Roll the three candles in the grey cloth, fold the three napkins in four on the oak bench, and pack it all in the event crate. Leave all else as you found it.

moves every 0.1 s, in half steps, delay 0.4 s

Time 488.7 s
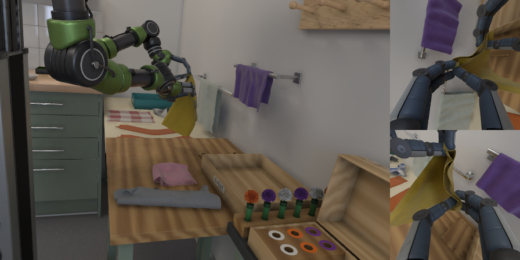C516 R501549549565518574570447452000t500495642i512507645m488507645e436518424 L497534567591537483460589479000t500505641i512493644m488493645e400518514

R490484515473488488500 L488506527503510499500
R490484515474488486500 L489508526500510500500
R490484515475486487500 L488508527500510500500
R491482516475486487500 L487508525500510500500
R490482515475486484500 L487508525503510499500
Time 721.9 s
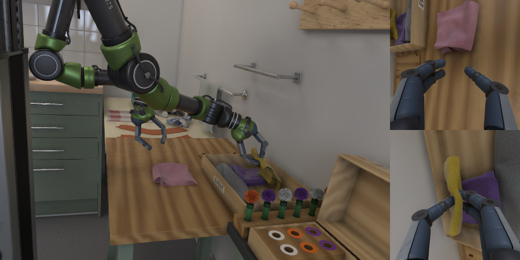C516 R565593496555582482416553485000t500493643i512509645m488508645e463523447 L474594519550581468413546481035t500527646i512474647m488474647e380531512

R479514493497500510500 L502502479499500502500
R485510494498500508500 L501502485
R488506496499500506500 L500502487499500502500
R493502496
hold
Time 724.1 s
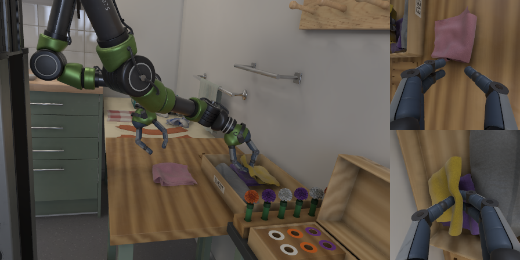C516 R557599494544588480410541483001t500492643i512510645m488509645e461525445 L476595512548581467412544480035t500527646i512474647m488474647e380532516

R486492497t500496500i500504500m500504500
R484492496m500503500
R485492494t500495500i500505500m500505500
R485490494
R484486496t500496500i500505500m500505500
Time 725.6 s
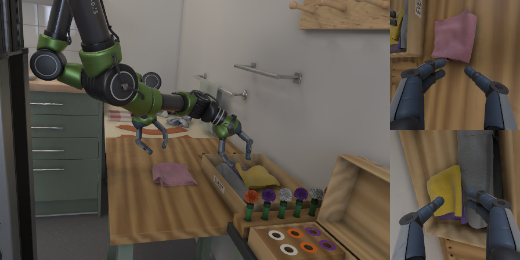C516 R547591492544588480410541483041t500470645i512529647m488529647e451530437 L476595512548581467412544480035t500527646i512474647m488474647e381532516

R486468488516512491500
R489478492510508494500
hold
R496496498501502498500
hold
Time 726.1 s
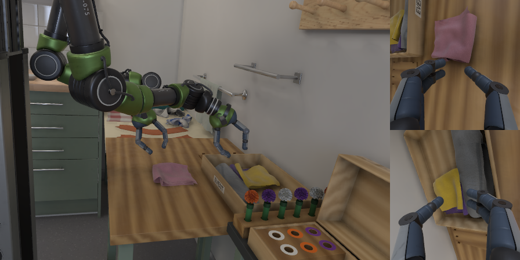C516 R542582490548587486412548495043t500469645i512530647m488530647e445533431 L476595512548581467412544480035t500527646i512474647m488474647e381532516

hold
hold
R496498495503504499500
R493496492508506498500
R487494486514512496500
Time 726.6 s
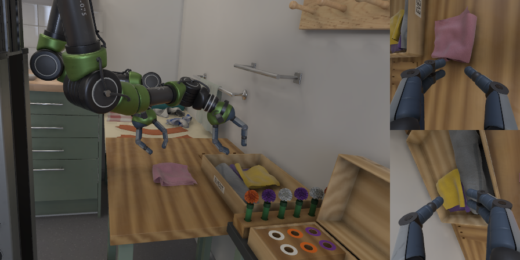C516 R541579489550586488413550501043t500469645i512530647m488530647e443533429 L476595512548581467412544480035t500527646i512474647m488474647e381532516

R483494482519516494500
R477492479523520492500
R477492476525522491500
R475492475527524492500
R475494475529524493500
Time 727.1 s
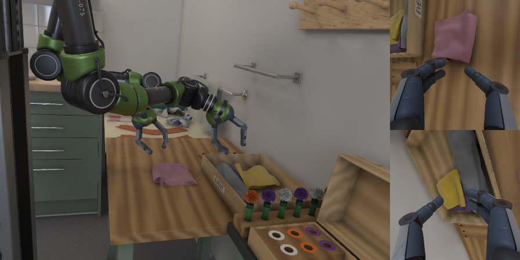C516 R540579488551586490414551508043t500469645i512530647m488530647e442533428 L476595512548581467412544480035t500527646i512474647m488474647e381532516

R474494477529526493500
R472496476528526495500
R471494478530524495500
R470498479530524495500
R471496482529524497500
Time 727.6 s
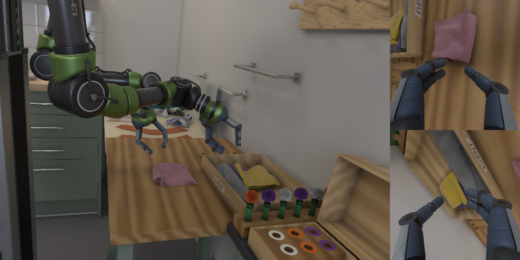C516 R535578483555584498421552532043t500469645i512530647m488530647e437535422 L476595512548581467412544480035t500527646i512474647m488474647e381532516

R471498482529524497500
R471498482530522500500
R469502481530522500500
R468500483531522501500 L499500497
R468502483532522499500
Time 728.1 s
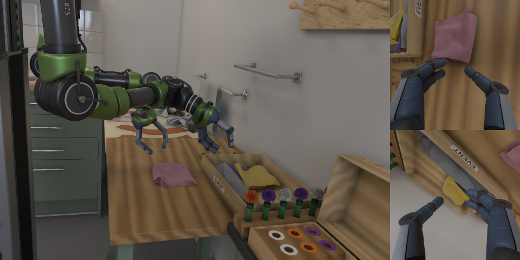C516 R529577479558581506431545557043t500469645i512530647m488530647e433535417 L476595512548581467412544480035t500527646i512474647m488474647e381532516

R468502483532522499500 L497500496
R468502483531522501500 L497500496
R469502486531522501500 L498500495
R467504485531522501500
R466504486531522501500 L500500496
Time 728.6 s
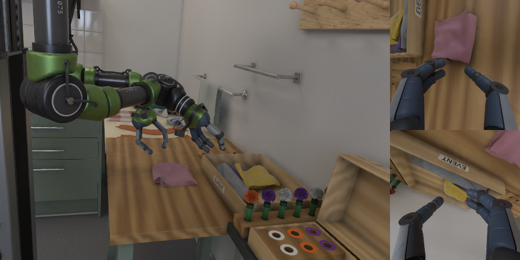C516 R523577475560578516443529577043t500469645i512530647m488530647e429535411 L476596512548582467412544480035t500527646i512474647m488474647e381532516

R466504486531522501500
R466504486532522504500 L498500495
R466504486532522504500
R467504489532520504500 L498500495
R466504491531520505500 L500500496
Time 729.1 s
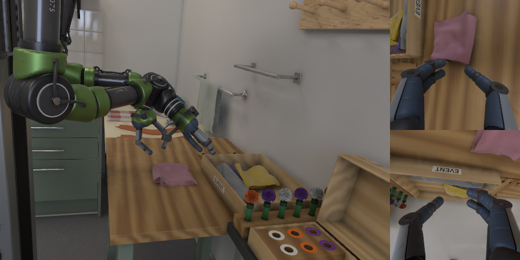C516 R516578472563574524457508590043t500469645i512530647m488530647e424535405 L476596511548582467412544480035t500527646i512474647m488474647e381532516

R465506493531520505500 L498502495
R465506493533520506500 L499502493502500501500
R464508494533518506500 L499504493
R463508494534518509500 L500502491503500504500
R464510494534516509500 L500504491
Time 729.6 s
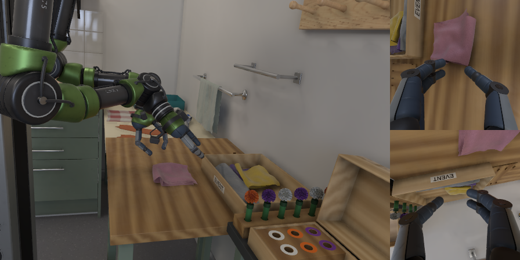C516 R509579470565569531472485595043t500469645i512530647m488530647e420534398 L476596510548582467412544480035t500527646i512474647m488474647e380532516

R464510494533518511500 L500504491503498504500
R464510494533516511500 L498504490503498504500
R463512496533516511500 L498504490503498504500
R463512496533516511500 L500504491
R462512498533518511500 L500506491503498504500
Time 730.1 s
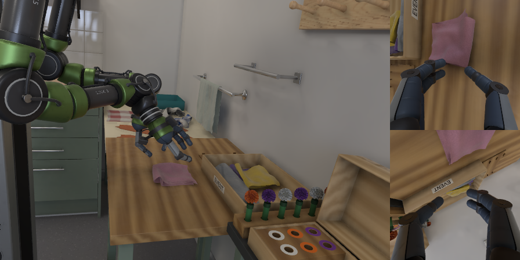C516 R501581469567564538487460591043t500469645i512530647m488530647e417532392 L476597508547583469412542480035t500527646i512474647m488474647e381532518

R462512498532518513500 L500506491
R462514498532516513500 L500506491502498505500
R462514498534516514500 L500506491502500505500
R460514499534516514500 L498506490t500499500i500501500
R459516501534516516500 L498508490503500504500
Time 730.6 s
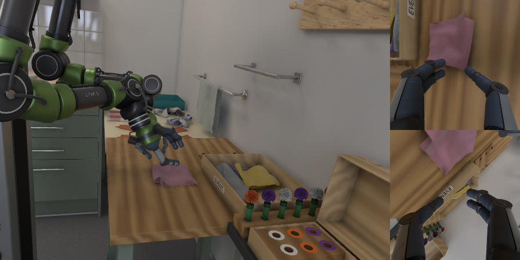C516 R493583469567559545502438579043t500469645i512530647m488530647e413529385 L476598506545585471411540480035t500527646i512474647m488474647e382532519

R458516502536514517500 L498508490503498504500
R457518504538514518500 L498508490504498505500
R456518506536514517500 L498510492503498506500m500501500
R460520508533514518500 L498510492
R461520509532512517500 L498510492503498504500
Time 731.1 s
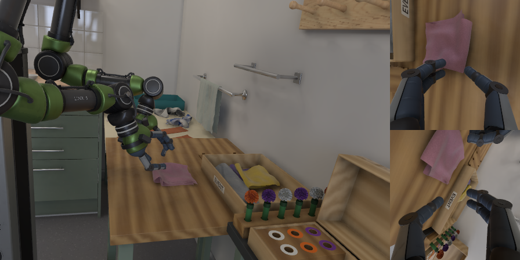C516 R485586469567554550519422559043t500469645i512530647m488530647e411526377 L476600504542586472410538480034t500526646i512475647m488474647e383533520

R465520511530510516500 L499510493
R467520512526508514500 L498512495t500499500
R471520512522506514500 L497512496
R475520514518506512500 L499512497499500502500
R476520515515506510500 L499512497
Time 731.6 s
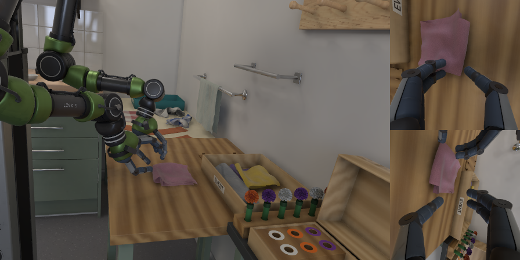C516 R476591470566549557535413534043t500469645i512530647m488530647e410523371 L476602502539589475409535479034t500526646i512475647m488475647e385533521

R478522515513504509500 L499512497
R483520516511502508500 L498512499
R485518515508502506500 L498510499i500501500m500501500
R489514512504502505500 L498508499
R491512509503500504500 L498506499
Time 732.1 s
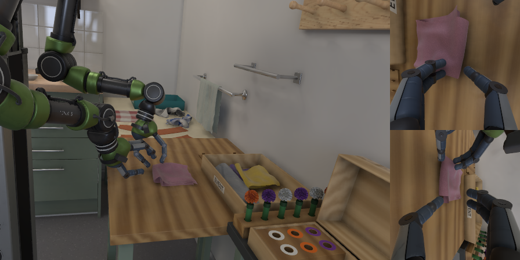C516 R470595473565546560544412519043t500469645i512530647m488530647e412522368 L475605501539589475408534479033t500525646i512475647m488475647e385533522

hold
hold
hold
hold
hold
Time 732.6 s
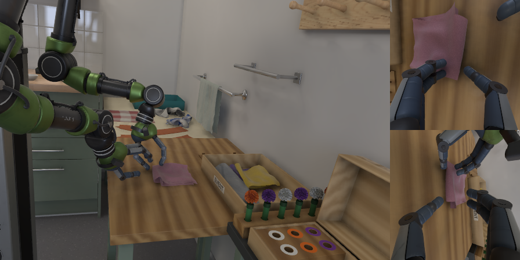C516 R468599476564545562548413514043t500469645i512530647m488530647e415523369 L475607501539589475408534479032t500525646i512476647m488476647e386533522

R499500502 L499500502
hold
R501500503 L500500504
hold
L499500502
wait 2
L500502500t500497499i500502499m500502499
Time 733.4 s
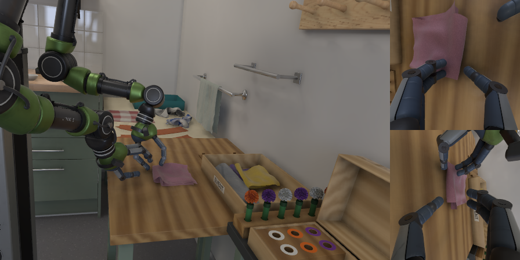C516 R468599476564545562548414514043t500469645i512530647m488530647e415523369 L475607502539589475408534479032t500525646i512476647m488476647e386533522

L502506501t500493498i500505499m500505499
Lt500497499i500502499m500502499
L502504501t500493498i500506499m500505499
Lt500499500i500501500m500501500
Lt500495499i500504499m500504499
L500500500t500492497i500507498m500507498
Lt500488496i500510497m500510497
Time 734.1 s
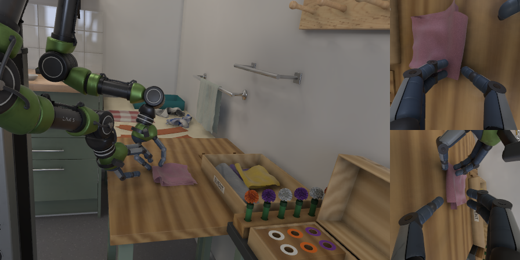C516 R468599476564545562548414514043t500469645i512530647m488530647e415523370 L476608502539589475408534479024t500521644i512479646m488479646e386533522

L502502501t500489496i500509498m500509498
Lt500492497i500507498m500507498
L502502501t500496499i500505499m500505499
Lt500497500i500504500m500504500
L502502501i500503500
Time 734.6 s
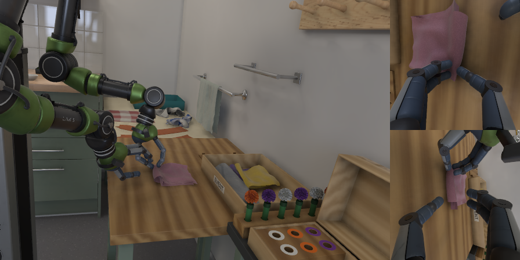C516 R468599476564545562548414514043t500469645i512530647m488530647e415523370 L476608502539589475408534479004t500509641i512488644m488488643e387533522

Lt500496499i500504499m500505499
Li500504499
L502502501t500495499
Li500505498m500505498
L502502501t500494498m500506498
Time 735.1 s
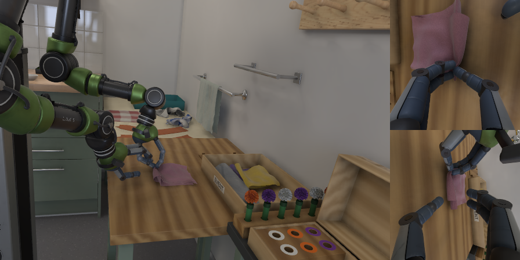C516 R468599476564545562548414514043t500469645i512530647m488530647e415523370 L476609502539589475408534479000t500505640i512493643m488492644e387533522

Lt500493497i500507498m500508498
L502502501
Lt500492496m500508497
Li500507497m500508497
Lt500491496
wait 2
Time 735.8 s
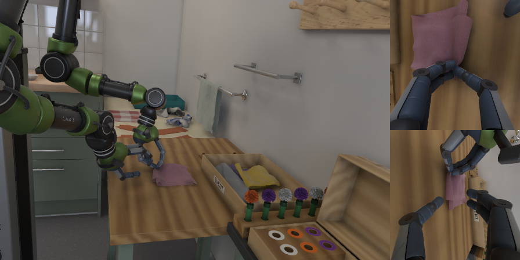C516 R468599476564545562548414514043t500469645i512530647m488530647e415523370 L477609502539589475408534479000t500505642i512494644m488493644e388534521

Li500507497
Lm500509497
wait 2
R498500504 L500498500
R497502505 L500494500499500497500t500490496m500509496
R498506508 L500490500
R497508510t500499500i500501500 L500486500498502495500i500508497
R496510512 L500484500498502495500
R496508512 L499480502499502493500t500490495m500510496
R498508512 L501478503498502492500i500507497
R499508511 L501478503498502492500
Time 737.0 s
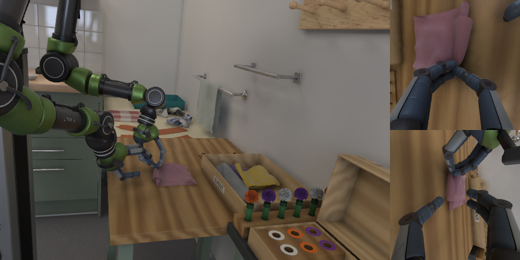C516 R468600477564545562548414514044t500469645i512530647m488530647e416524370 L477608502540588475409535479000t500504642i512495644m488493645e387533521

R499508511 L502478501498502492500
R499506511m500501500 L502480501498502492500
R500506509 L504478502498502492500
R501504507 L504480502498502492500
R501504507 L504480502498502492500
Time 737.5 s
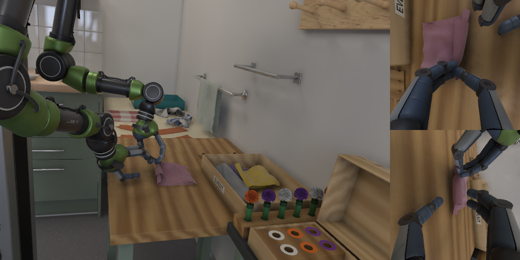C516 R467602480564545562548413514045t500469645i512531647m488530647e418525372 L478604502544586473410540480000t500503642i512497644m488493645e385533521

L503482499498502492500
R500502504 L502486501498500492500
L502490501498500495500
hold
L500498500
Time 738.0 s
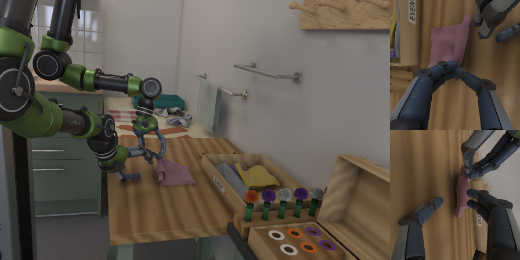C516 R468603481564545562548414514045t500469645i512531647m488531647e419526374 L478599502548582471413545481000t500503642i512497644m488493645e382532521

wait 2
R501496503499500502500
R504494505499502506500
R508490506496502512500
R512488507495502518500
R516488509493500521500
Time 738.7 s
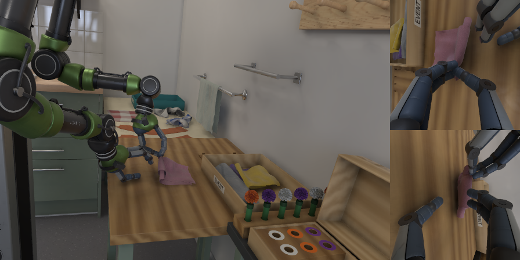C516 R468603482564546562548414514045t500469645i512531647m488531647e419526374 L479598502551581470414547481000t500503642i512497644m488493645e381532520

R518486512494500524500
R520488513494500524500
R524488515493502526500
R525492513493502526500
R528492515493502526500
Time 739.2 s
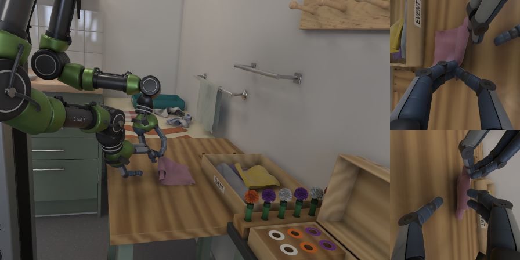C516 R470601483559554560558420516045t500469645i512531647m488531647e416527378 L479598502551581470414547481000t500503642i512497644m488493645e381532520

R526496514494500520500
R527498512497500514500
R524502511
R524506511
R518510509
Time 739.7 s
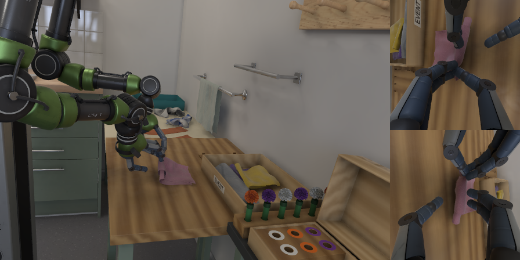C516 R475599486548568556572433519045t500469645i512531647m488531647e413530388 L479598502551581470414547481000t500503642i512497644m488493645e381532520

R514512508
R511514506
R507516504m500499500
R503516504
R501514503
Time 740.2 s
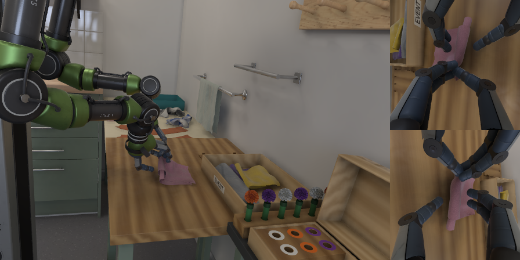C516 R480601489544570556575437520045t500469645i512531647m488531647e415532395 L479598502551581470414547481000t500503642i512497644m488493645e381532520

R499512502
R500508500
hold
hold
R498500499
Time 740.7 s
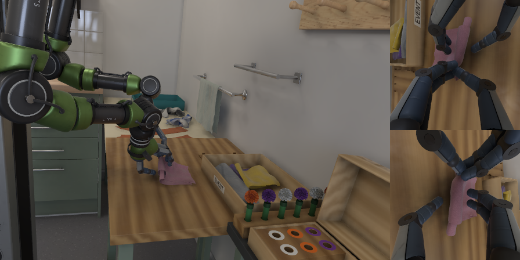C516 R482604489545570556575437519045t500469645i512531647m488530647e417533397 L479598502551581470414547481000t500503642i512497644m488493645e381532520

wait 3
R500500500
R502502501t500504499i500497499m500497499
Rt500503500i500497500m500497500
R502502501t500504499m500497499
R503502499t500508498i500493499m500493499
R503502499t500504500i500495500m500496500
R503502499t500502500i500498500m500498500
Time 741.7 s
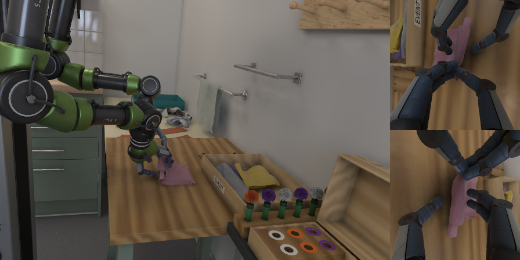C516 R482605490545570556575437519044t500469645i512530646m488529647e417533398 L479598502551581470414547481000t500503642i512497644m488493645e381532520

R504502502t500506499i500495499m500495499
R504502502t500499501i500500501m500501500
R504502502t500503500i500496500m500497500
R502502501t500500502i500499501m500499501
R502502501t500502500i500498499m500498500
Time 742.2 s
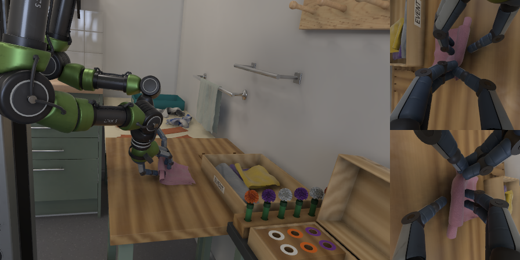C516 R483606490545570556575437519031t500476644i512524646m488524646e417533398 L479598502551581470414547481000t500503642i512497644m488493645e381532520

R502502501t500508498i500494498m500494499
Rt500501500i500499500m500500501
R500502500t500505498i500496499m500496499
Rt500498502i500500502m500500501
Rt500501500i500499500m500498499
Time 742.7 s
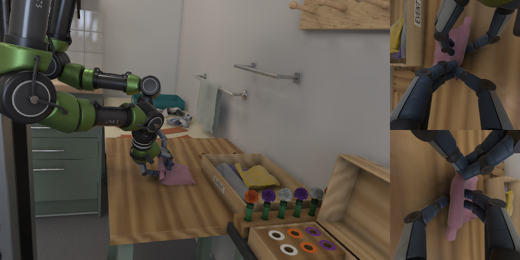C516 R483606490545570556575437519025t500479645i512521646m488521646e418533399 L479598502551581470414547481000t500503642i512497644m488493645e381532520

Rt500505499i500496499m500495499
Rt500501500i500499500m500499500
Rt500505498i500495499m500496499
R498500499t500497501i500502501m500502501
Rt500503499i500498499m500498499
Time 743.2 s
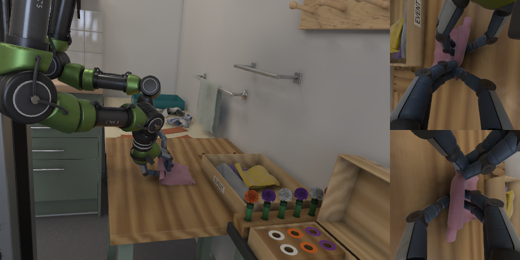C516 R484607490545570556575437519018t500482645i512518646m488518646e418533399 L479598502551581470414547481000t500503642i512497644m488493645e381532520

Rt500498502i500501501m500500501
Rt500502500i500497500m500498500
Rt500507497i500493498m500494498
Rt500498501i500500501m500501501
Rt500499501i500501501m500501501
R500500500t500502500i500499500m500499500
Rt500499501i500501501m500500501
Rt500498501i500501500
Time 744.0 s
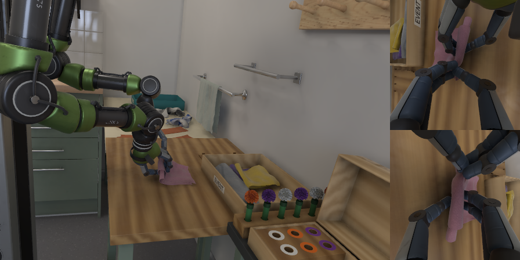C516 R484607490545570556575437519006t500489643i512511645m488512645e418533399 L479598502551581470414547481000t500503642i512497644m488493645e381532520

R498500499
Rt500500501i500499500m500499500
Ri500499500
R498500499t500502499m500498499
Rt500506497i500496498m500494498
R498502499t500503499i500499500m500498500
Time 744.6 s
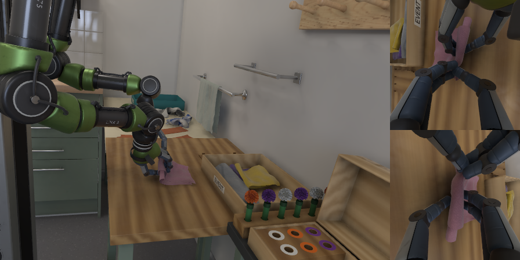C516 R484607490545570556575437519011t500485645i512513646m488514647e418533399 L479598502551581470414547481000t500503642i512497644m488493645e381532520

Rt500507497i500495498m500495498
Rt500511496i500491497m500492497
Rt500513494i500489496m500490496
R500500500
Rt500512494i500490496m500490496
hold
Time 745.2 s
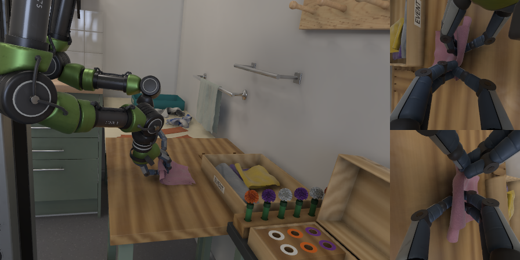C516 R484607490545570556575437519000t500492643i512510645m488509645e418533399 L479598502551581470414547481000t500503642i512497644m488493645e381532520

R498500499
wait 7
Lt500492496i500506498m500509496
Lt500498500i500501500m500504499
Lt500508503i500492502m500496501
L499498502t500511503i500490502m500493501
Lt500512503m500492501
Lt500506501m500495501
Lm500498500
hold
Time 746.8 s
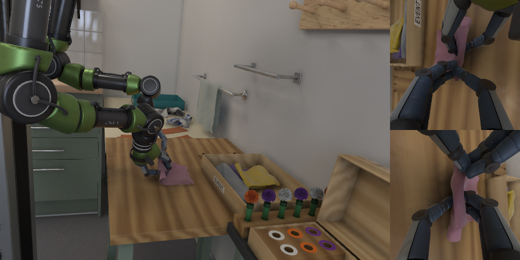C516 R484608490545570556575437519000t500493643i512509645m488509645e418533399 L479598502551581470414547481000t500505643i512495645m488493646e381532520

L498498499t500502500i500498500m500498500
L497496501
L497492505t500503500i500496500m500497500
L494486511
R500496500 L493480517501500498500t500504500i500495500m500496500
R503490499499500497500 L492476523
R505480498 L490476531503498495500t500505500i500495500m500495500
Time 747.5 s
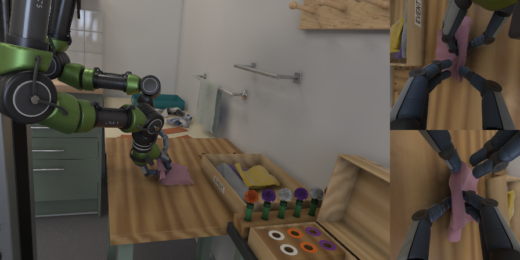C516 R484608490545570556575437519000t500493643i512509645m488509645e418533399 L479597503551581470414547481014t500516646i512485647m488485647e381532520

R511468497500500496500 L489474537506498492500
R514460494501500494500 L487474541509496491500t500505500i500495500m500495500
R519454494502502492500 L487476541508496493500m500496500
R521452491502502492500 L489478537508496493500t500505500i500495500m500495500
R524448490503504490500 L489480537508496493500m500496500
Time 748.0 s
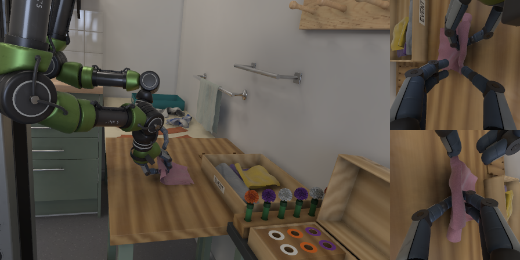C516 R484606490545570556574436520000t500493643i512509645m488509645e418533399 L478593507552580471414548481024t500521646i512480647m488480647e379531518

R526446489503504490500 L492482536508496493500t500505500i500495500m500495500
R529444488501506489500 L493482535508496493500
R533442486501504489500 L495484534510494494500t500505500i500495500m500495500
R536442483501504489500 L494484533510494494500
R538442480502502492500 L496484532509494496500t500505500i500495500m500495500
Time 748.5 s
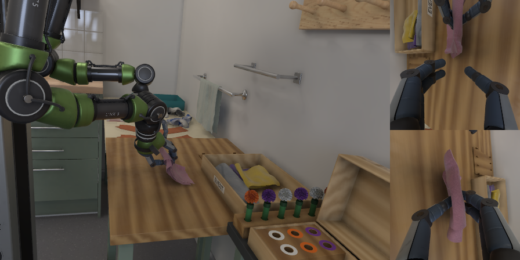C516 R488596488549567556571432518000t500493643i512509645m488509645e416533398 L475588516557579477418554482037t500528646i512473647m488474647e374530514

R542442477502502492500 L496486532507496495500
R543444475500502491500 L497486530507496495500t500505500i500495500m500495500
R543448475500502491500 L497488528509494496500
R541452474497500489500 L498488524508494498500t500505500i500495500m500495500
R540456476493498487500 L498490521508494498500t500503500
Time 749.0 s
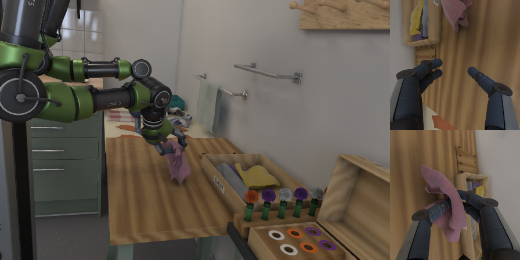C516 R496584485556562555567427515000t500493643i512509645m488509645e414533398 L474585524561577484421559482049t500534646i512468647m488468647e372528511

R538460475490496485500 L499490522506496497500t500504500i500495500m500495500
R537462477484494483500 L499492520506496497500
R534468475480492482500 L499492518506496497500t500504500i500496500m500496500
R532472479478490481500 L499494515505496498500
R526478482481490485500 L498494512i500498500m500498500
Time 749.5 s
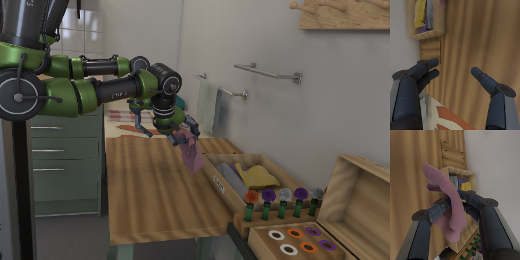C516 R505573480560559555561423516000t500493643i512509645m488509645e414533401 L474582530564576491423562483061t500540646i512461647m488462647e371528508

R518484487484492487500 L500496509503498499500
R512490491489496492500 L500496504503498499500t500501500m500499500
hold
hold
hold
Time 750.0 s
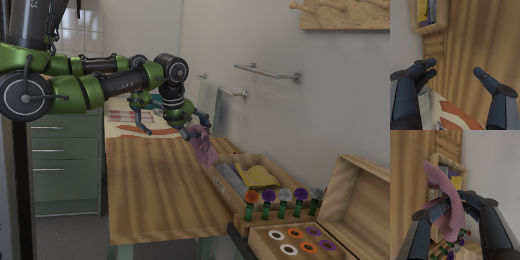C516 R513566475564558551550419530000t500493643i512509645m488509645e416534404 L474581534565575496425564483070t500544646i512457647m488457647e371527507

hold
hold
hold
hold
hold
